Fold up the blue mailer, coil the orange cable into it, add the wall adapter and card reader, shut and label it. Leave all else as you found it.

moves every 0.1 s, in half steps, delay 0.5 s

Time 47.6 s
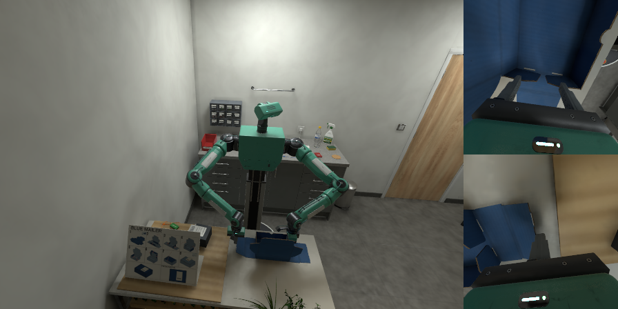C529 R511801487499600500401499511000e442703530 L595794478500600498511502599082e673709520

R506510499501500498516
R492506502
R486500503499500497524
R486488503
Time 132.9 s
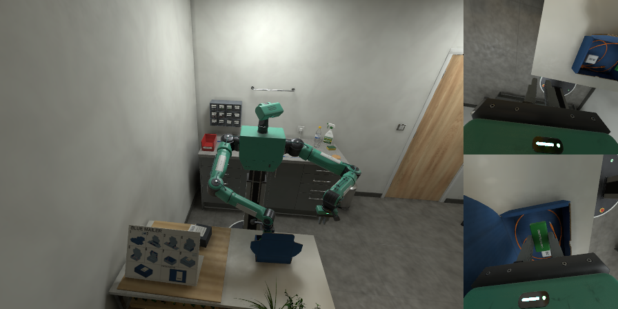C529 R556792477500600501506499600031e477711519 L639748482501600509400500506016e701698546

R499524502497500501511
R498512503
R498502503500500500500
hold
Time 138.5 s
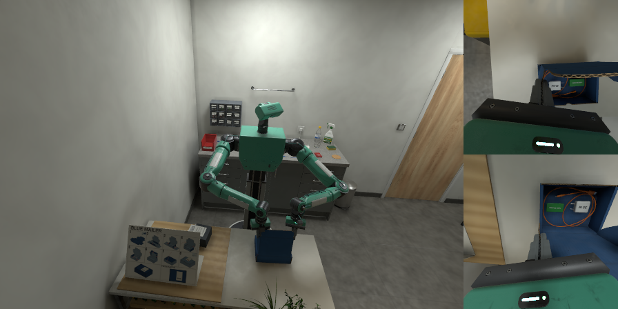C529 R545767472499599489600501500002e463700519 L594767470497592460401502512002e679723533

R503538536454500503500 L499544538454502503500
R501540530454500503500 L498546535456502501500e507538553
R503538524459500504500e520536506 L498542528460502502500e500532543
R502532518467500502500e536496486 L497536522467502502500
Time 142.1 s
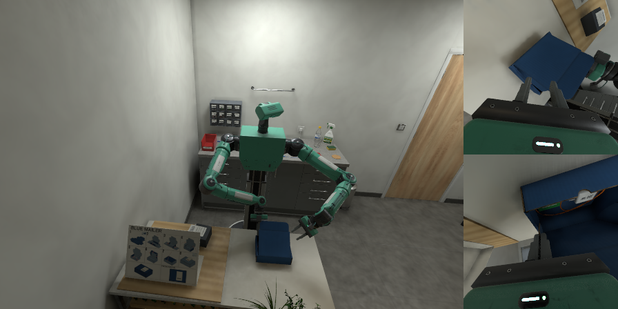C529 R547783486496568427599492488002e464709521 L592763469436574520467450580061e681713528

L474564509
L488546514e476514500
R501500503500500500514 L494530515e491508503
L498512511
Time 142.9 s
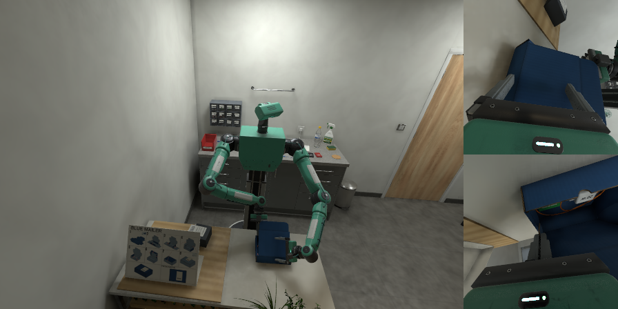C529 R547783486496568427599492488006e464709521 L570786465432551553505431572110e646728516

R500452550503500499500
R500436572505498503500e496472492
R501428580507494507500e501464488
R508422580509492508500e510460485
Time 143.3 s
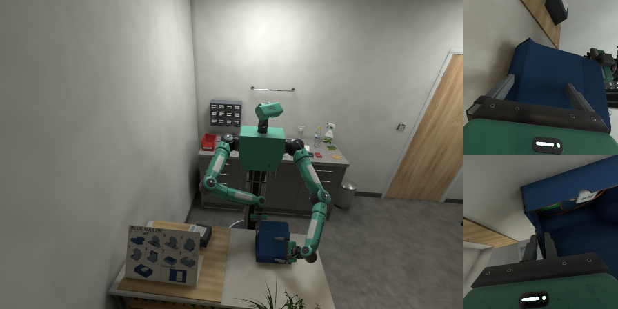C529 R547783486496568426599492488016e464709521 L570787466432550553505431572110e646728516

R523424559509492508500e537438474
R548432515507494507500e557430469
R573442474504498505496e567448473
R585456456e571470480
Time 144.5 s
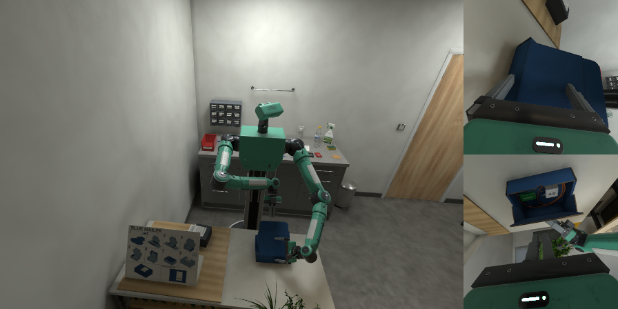C529 R571755496495573432600501494001e488693513 L570787466432551553505431573110e646728516

R499516509
R500532514
R500536514
R499526509
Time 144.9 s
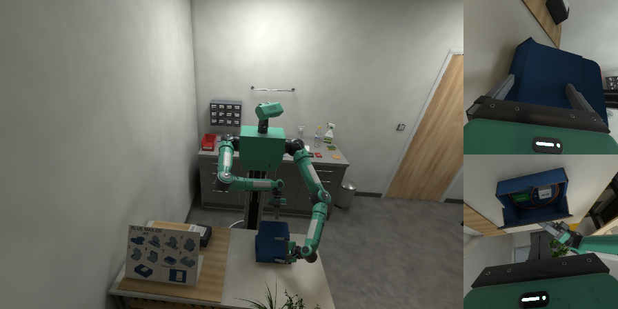C529 R574756495495573432600501493001e489693513 L570787466432551553505431573110e646728516

R497522508
R497522508
R497526505
R498528503e502510501
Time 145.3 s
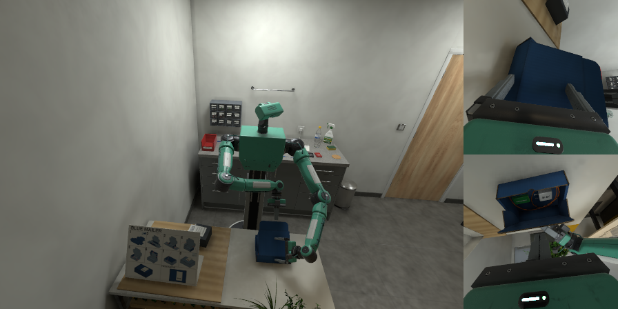C529 R574760497495573432600501494001e490697513 L570787466432551553505431573110e646728516

R496530502
R497532501
R497534498
R496536495
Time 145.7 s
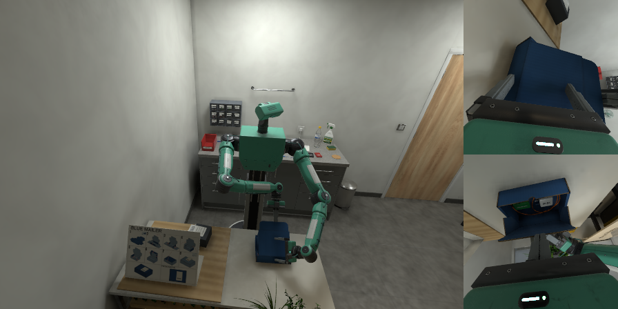C529 R574765498496573432600500494001e491700514 L570787466432551553505432573110e646728516

R495540489 L497500512502502501500
R493544486 L495500514500502500500
R492544480 L496502517498502499500
R493542478 L496502517497502501500
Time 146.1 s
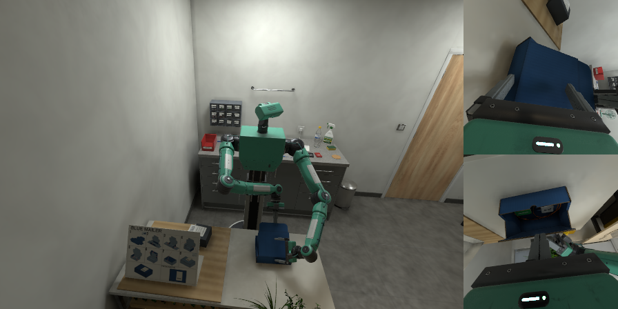C529 R575770500496573432600500494001e492703514 L570787465432552551504433574110e647728516

R495538482 L497502515497502501500
R496534488 L497500512496502499500
R497526483e499504502 L498500511494502501500
R496518478 L498502511494500501500
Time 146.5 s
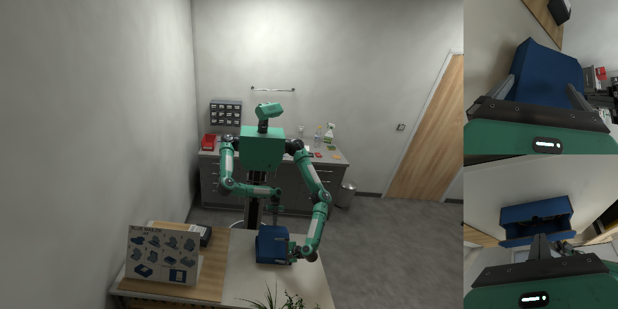C529 R575778500496574432600501494001e493707516 L570787465432554550504435576110e649728517

R494514477 L498502511492500502500
R495516482 L498504511488502499500
R495512489 L498506511486502500500
R498506496 L498506511483500500500
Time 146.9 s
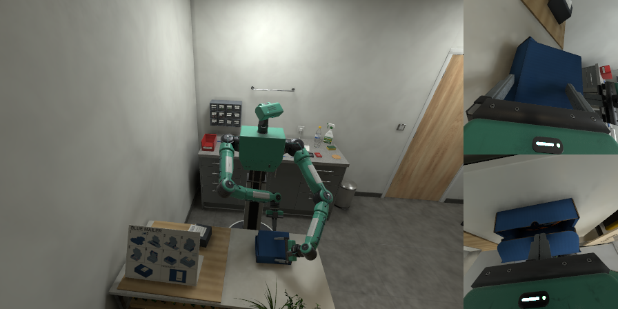C529 R574786497495573432600500494001e493711517 L570788466432556547505439579110e651729518

R497502501 L497508512480500501500
R498502503 L498508513478502500500
R497500508 L499510512477502502500e521500512
R498498511 L499510512477502502500
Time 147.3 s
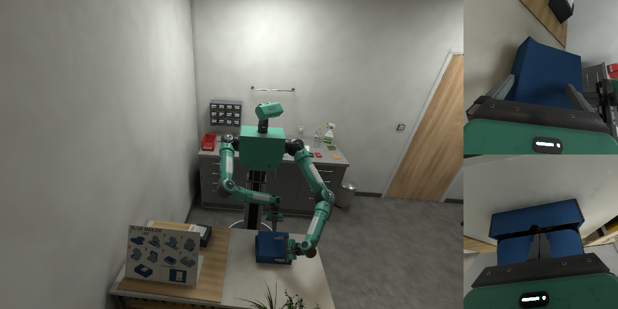C529 R574789493495573432600500494001e493712517 L570788467432559543505445583110e655729520

R498488521 L498512511477502502500
R498478532502496501500 L498512511476500500500
R489464538510484509500 L497510508476500500500
R475454534521470519500 L498508506478500500500
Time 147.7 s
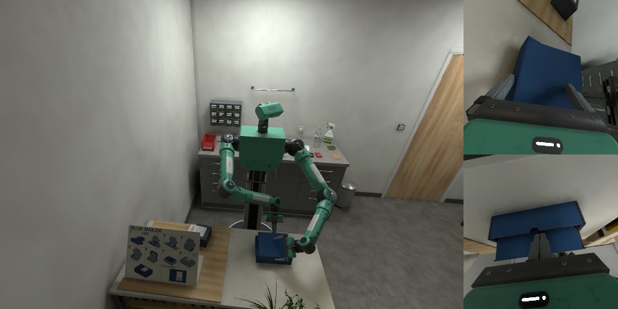C529 R574791494495573432600500494001e493712517 L570790468431564533506460591110e661730524

R467450531529462525500e459422479 L498508506481502499500
R465450530532458524500e459416482 L497508505483502500500
R466448533532458524500 L498508506484500502500
R469450532528462523500 L499506504489500502500
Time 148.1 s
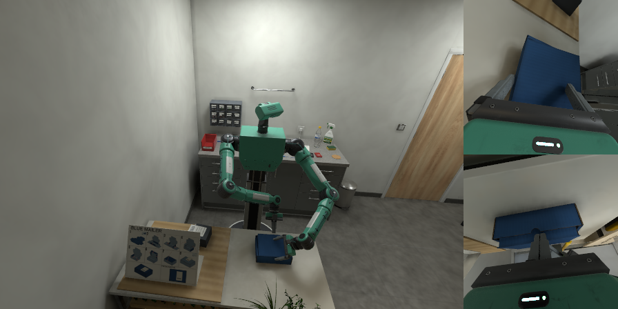C529 R573787499497575434600503498001e492710517 L570793470430568522506475597110e666730527

R480466523519476515500 L499506504493500500500
L499502502
L508476496496500495500
R500500500500500500500 L521444490496500492460e522462488
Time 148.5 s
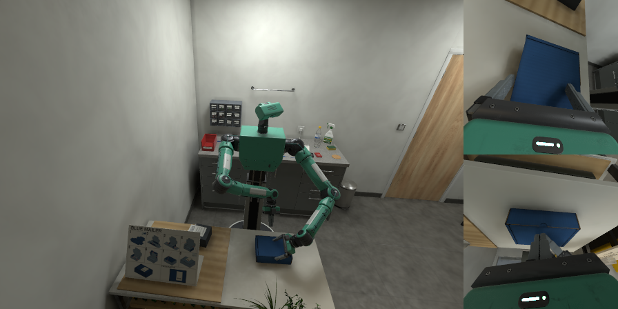C529 R567777505499587450594517529001e484694513 L570794470429569514507486599110e669731530

L537424491492500487460
L551428496491502482460
L560434500491502474460
L564438498490502469460
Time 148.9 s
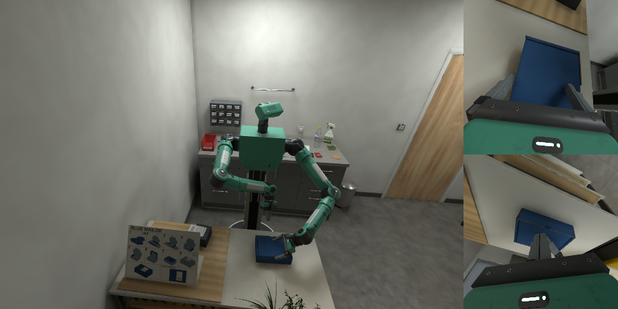C529 R564773508498591458589521540001e482689513 L570793470429569513507488599110e670730530

L566440499486502467471
L562444498487502469500
L540464501492502480500
hold
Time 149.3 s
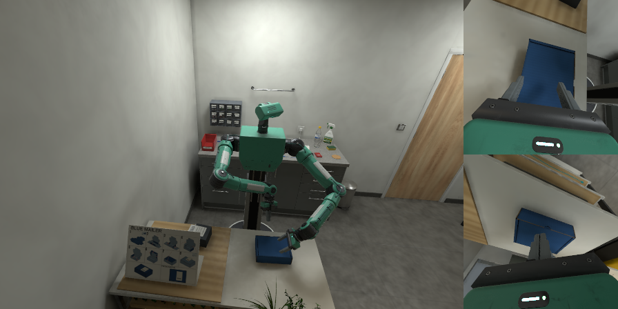C529 R565773508498591458589521540001e482689513 L579780468437577510506492600054e678719529

hold
hold
hold
hold
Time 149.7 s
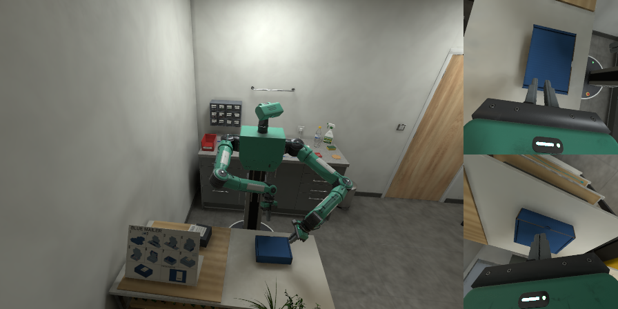C529 R564773508498591458589521540001e482689513 L593768468457590502506500600014e685709530

R493500503502502501500
R485504504504504501500
R472512505510510500500e483500503
R458518508516518498500e468500505
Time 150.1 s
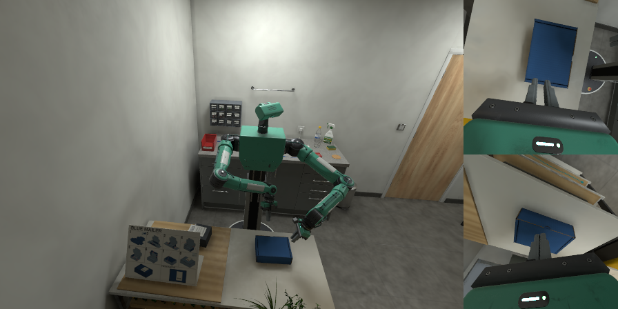C529 R564773508498591458589521540001e482689513 L593768468457590503507500600014e685709530

R446524509522524500500e457502507
R436530517527530499500e449510511
R425532522532536500500e439510515
R417532531536544497500e432510519 Le496496495
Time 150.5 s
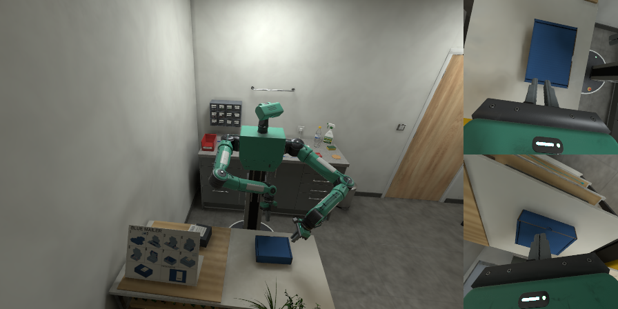C529 R562774508496592461591520538001e480689513 L593768468457590503507500600014e685709530

R412532537540552498500e423512525
R408530544543558497500e415514532
R406526553547564498500e410520541
R409520559548570496500e407518548
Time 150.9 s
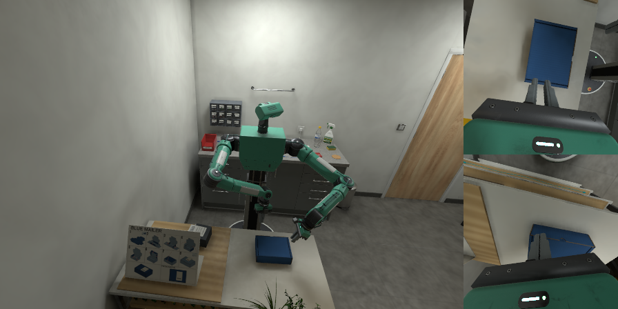C529 R549780511491598480597514521001e470690515 L593768468457590503507500600014e685709530

R414514563551578496500e404514556
R421506563553582497500e404512563
R430498561555584496500e406514572
R434490555555588496500e406514582
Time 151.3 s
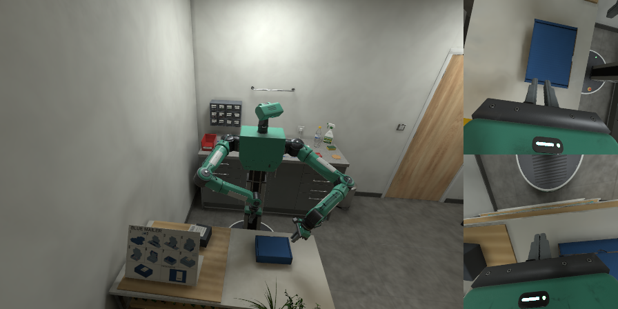C529 R531786519491599514598511484001e452693522 L593768468457590503507500600014e685708530

R439484543557590495500e408510590
R444478532555592494500e415504594
R443474520555594494500e419500602
R441472506553592493500e429496602
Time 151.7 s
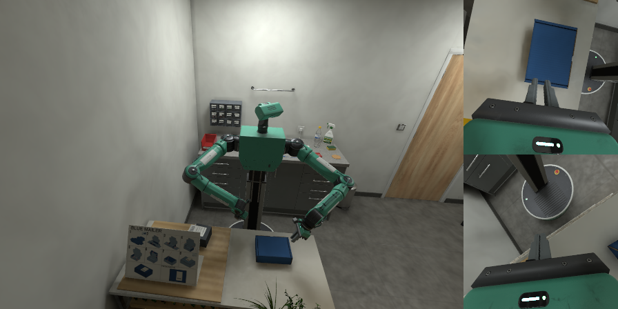C529 R515788532513586549575523438001e432695535 L593768468457590503507500600014e685708530

R434472494552592491500e438492603
R428472485550590490500e444492607
R418474478547588491500e453486606
R409478474544586489500e461486604
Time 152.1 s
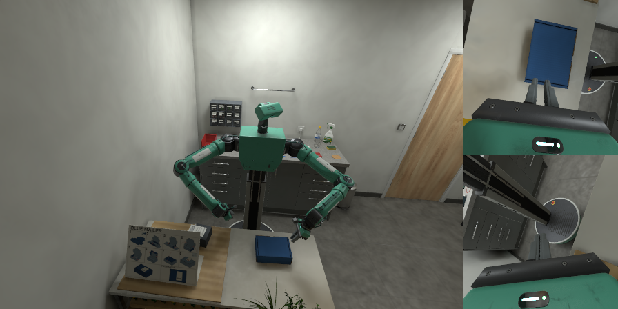C529 R503784538554563556526551418001e413696555 L593768468457590503507500600014e685708530

R401478474539582488500e469484600
R393480476538578487500e475480594
R393482480533572486500e482476584
R392486488528566487500
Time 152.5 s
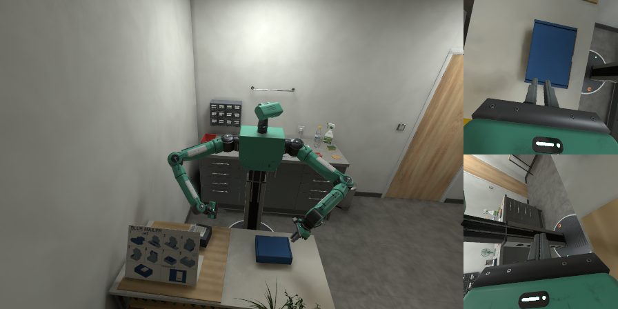C529 R485778535588540523478580444001e401694578 L593768468457590503507500600014e685708530

R396486493524560490500
R402486499521554490500
R410488502517546490500
R425492505513538492500
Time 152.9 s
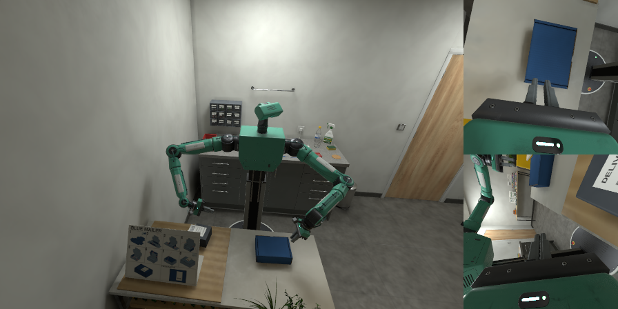C529 R465775530594532486466592480001e395689598 L593768468457590503507500600014e685708530

R441492506509530494500
R457492507508522496500
R472494505504514498500
hold
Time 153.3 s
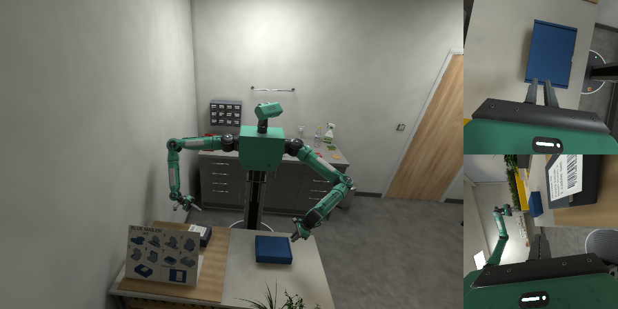C529 R444773529584529455471595507001e394685613 L593768468457590503507500600014e685708529

R502498501500502500500
hold
hold
hold
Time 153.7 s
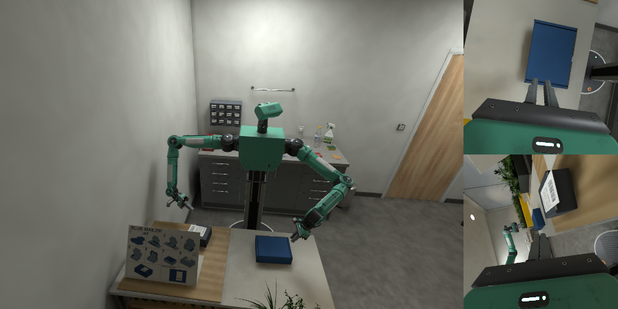C529 R434772530577529443476596517001e394682619 L593768468457590503507500600014e685708529

hold
hold
R505496503
hold
hold
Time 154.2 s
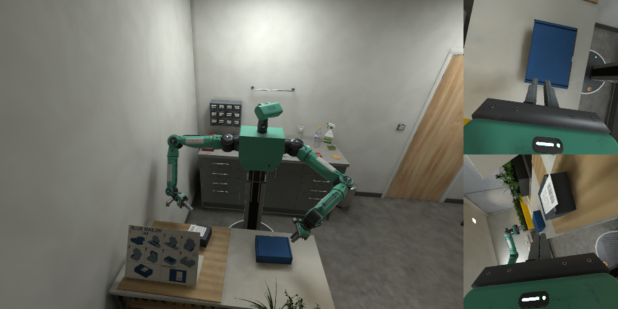C529 R434772530576529442477596518001e394682619 L593768468457590503507500600014e685708529

R503498502
hold
R499498497500500500527
R483498472
R461500440
R449500422
R449498422
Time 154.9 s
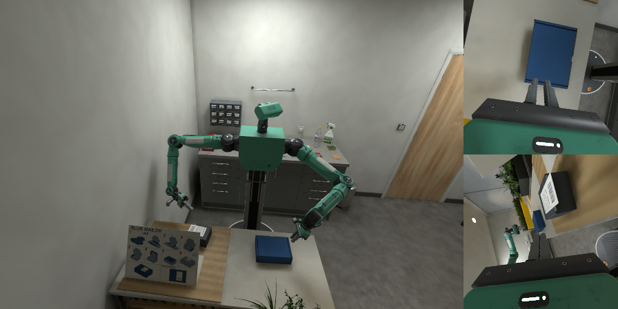C529 R434772530576529442477596518001e394682619 L593768468457590503507500600014e685708529

R466496450
R488498482
hold
hold
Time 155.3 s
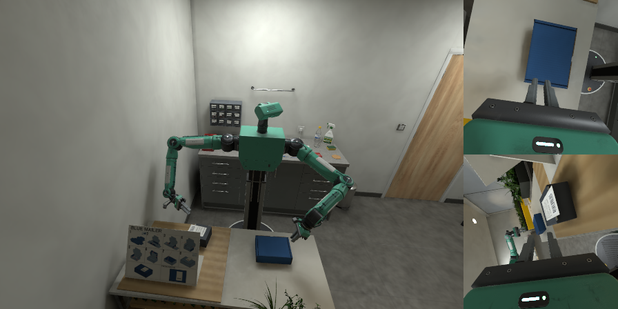C529 R427772520576529443477596518027e394685611 L593768468457590503507500600014e685708529

R505524503496500495500e504516466
R507552500492500490500e509536441
R513562495491500489500
R517558492492500490500
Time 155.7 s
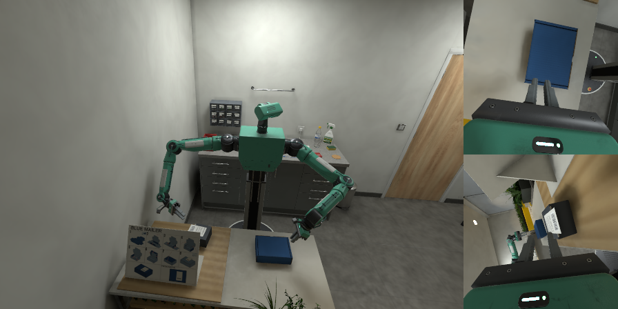C529 R423772513576529443477596518027e394687607 L593768468457590503507500600014e685708529

R530540484
R540522476
R544510474498502499500
R540506476
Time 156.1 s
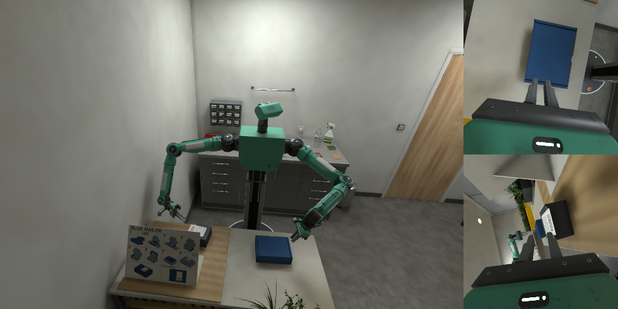C529 R424781513578523442482597514027e396693598 L593768468457590503507500600014e685708529

R524504485500500500500
R509500494
hold
R501496503500500500472
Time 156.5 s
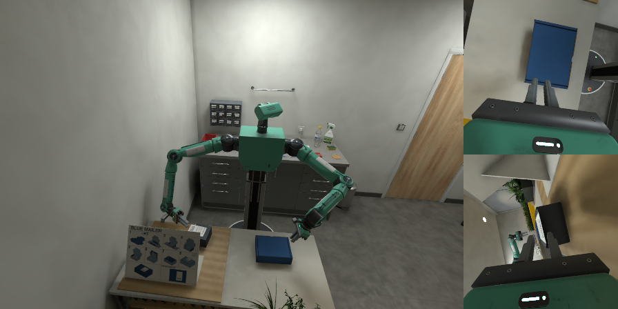C529 R431787508579519441485598511027e398699591 L593768468457590503507500600014e685708530

hold
hold
hold
hold
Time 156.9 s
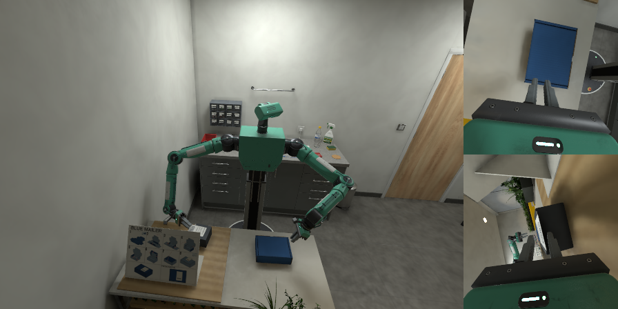C529 R434788506579519441485598512027e399700590 L593768468457590503507500600014e685708530

hold
R502496501
R502494501
R502492501
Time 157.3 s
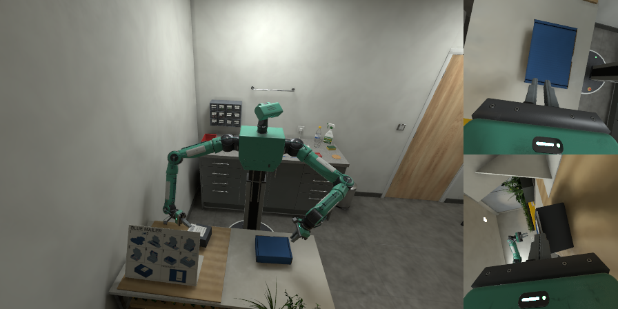C529 R434788506579518441485598511000e399700590 L593768468457590503507500600014e685708530

hold
hold
hold
hold
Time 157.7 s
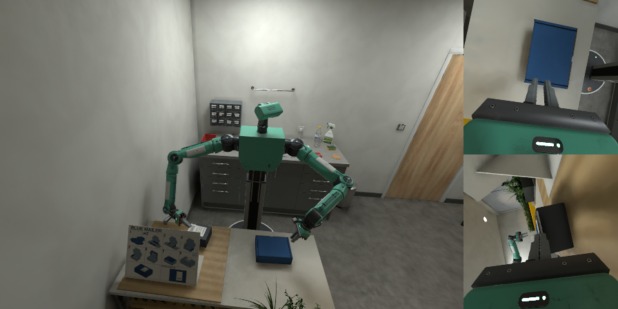C529 R434787506579518441485598511000e399700590 L593768468457590503507500600014e685708530

R502482501 L493500500499500487500
R504464501 L483502500500500476500
R511444498 L475500498499500470500
R521436495503506499500 L477500499499500470500
R549444488509528494500 L479498498497500469500
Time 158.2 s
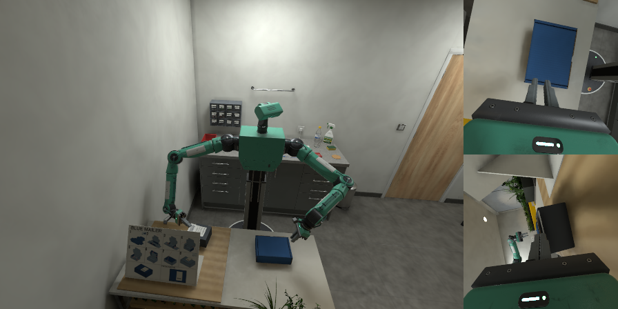C529 R434787506579518441485598511000e398699590 L593768468457590503507500600014e685708529

R577464482517548485500 L481500499497500469500
R600486491522546481500 L479500498497500469500
R612500498519534479500e503514492 L481500499497500472500
R623510501516524477500 L488498499500500483500
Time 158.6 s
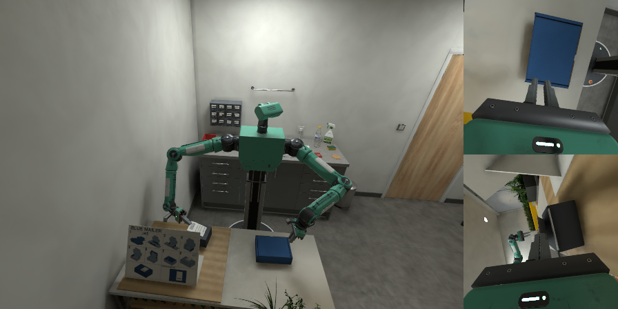C529 R436777505578519440485598512000e396693596 L588769467475597502507500600014e677706522

R630514501513518477500 L496500499500500493500
R638514504510514478500
R644512505508514481500e529570440
R639510505506516485500
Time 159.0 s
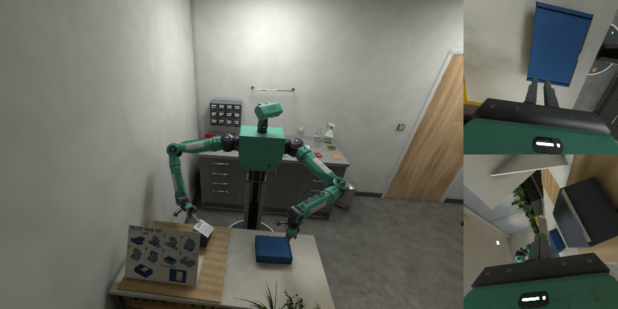C529 R458773502558519421506596528000e395693601 L584769467498600500507500600014e666704514

R637508501505516486500
R635508497503518492500e558590428 L502498501
R634504494500522500500e573594421
R635500490495528511500e596604415
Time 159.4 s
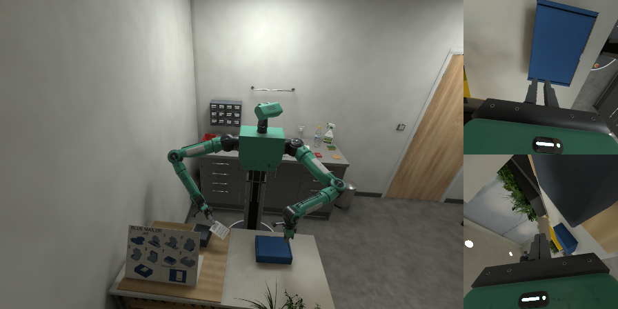C529 R486776503552517416523592533000e399705592 L583769466500600500507500600014e664704513

R635496485493534522500e623614414
R633496479491542530500e655616414
R633496474493546539500e685612420
R630494472497552544500e708600431
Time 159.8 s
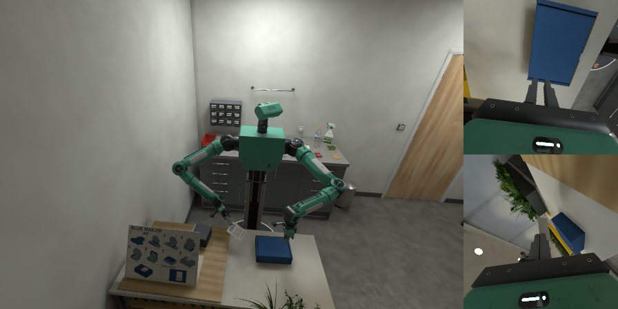C529 R510778502543516411531590531000e411723578 L583769466500600500507500600014e664704513

R627492470503556543500e725584452
R621490468507560529500e736580498
R608494472512562515500e733566534
R574510480512548503500e679544546
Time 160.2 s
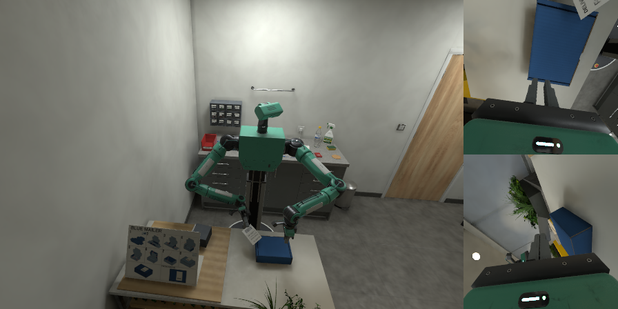C529 R541778496508516402516597517000e441746561 L584769466500600500507500600014e664704513

R534526485507528497500e603522541
R503540488e540512530
R493542493e513508516
R493528500e501504506
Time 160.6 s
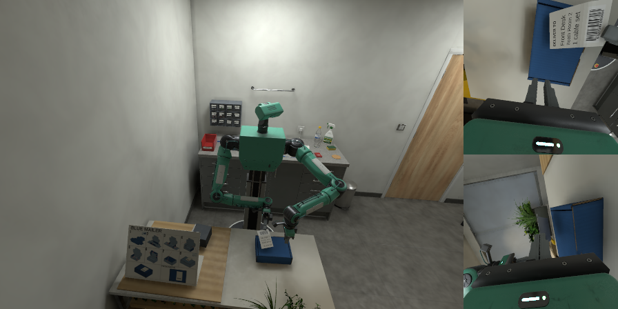C529 R565777490464520409506598519000e488763558 L584769466500600500507500600014e664704513

R497510501
hold
hold
hold
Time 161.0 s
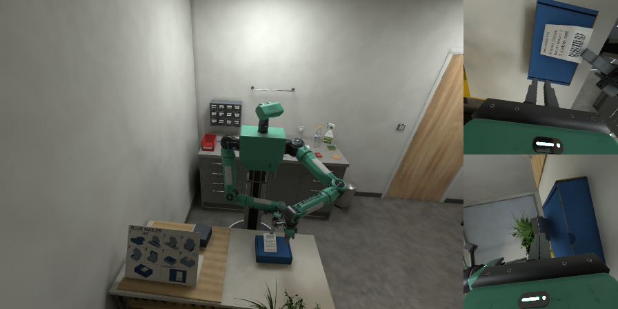C529 R567784487457522412509597521000e502766565 L584769466500600500507500600014e664704513

hold
R496498502
R494498501 L498498503
R493498500 L497500505
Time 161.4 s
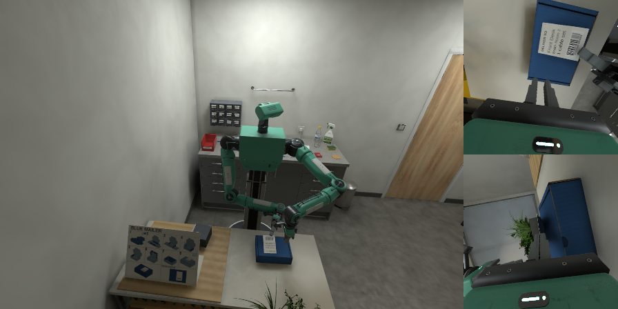C529 R567785487458522412509598520000e502766565 L584769466500600500507500600014e664704513

hold
L498498503
hold
hold
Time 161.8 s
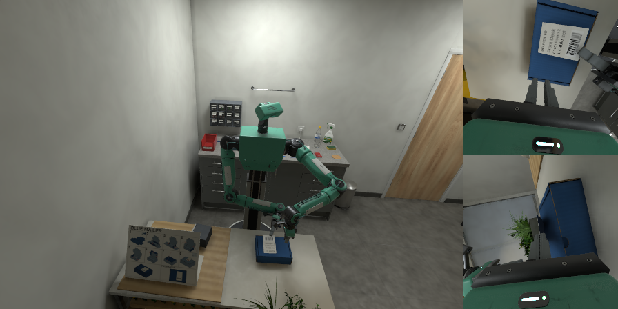C529 R567785487458522412509598520000e502766565 L584769466500600500507500600014e664704513

R502502504 L472518503
R507510504 L436544505e446520480
R509516504 L410564509
R508518503 L408568508
R507512504 L431572509
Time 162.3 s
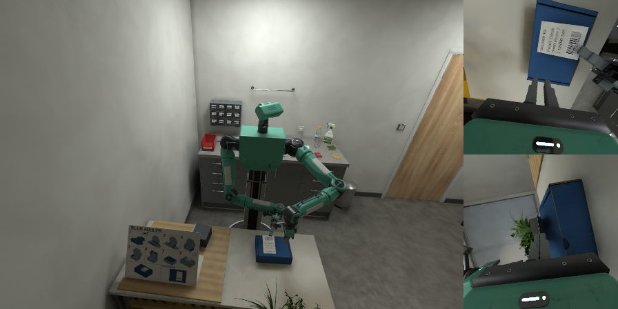C529 R566785487458522412509598520000e501766565 L584769466500600500507500600014e664704513

L465568505
L489556505
L498536503
L499520502
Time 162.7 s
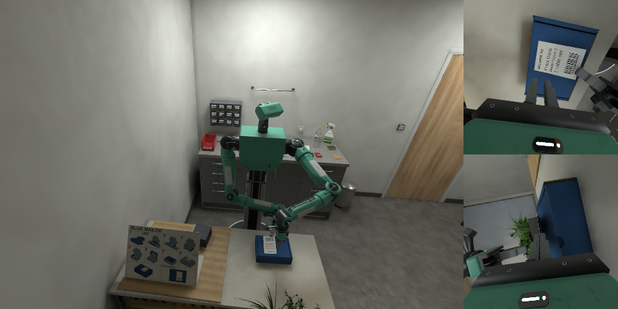C529 R568789487458522412509598520000e504767566 L566783467500600501507499600014e650710509

L497514501
L497514501
hold
hold
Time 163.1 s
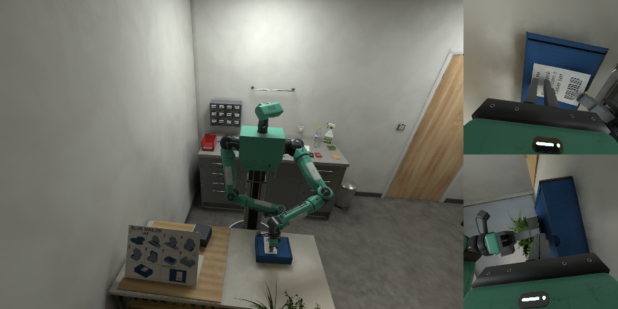C529 R569789487458522412509598520000e505767566 L564793468500600500506500600014e644716509

R497500501500500500500
hold
R497498501
hold
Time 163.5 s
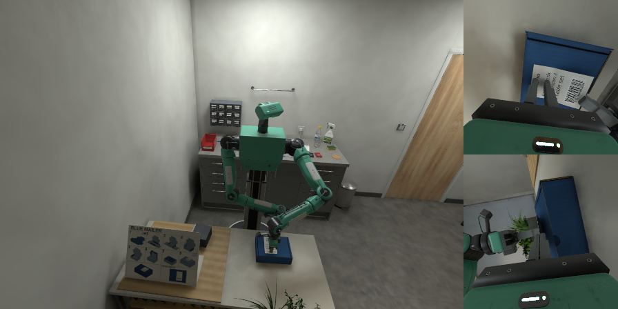C529 R569789487458522412508598520000e505766566 L564793468500600500506500600014e644717509

R497500501500500500500 L498512503
hold
hold
R497498501
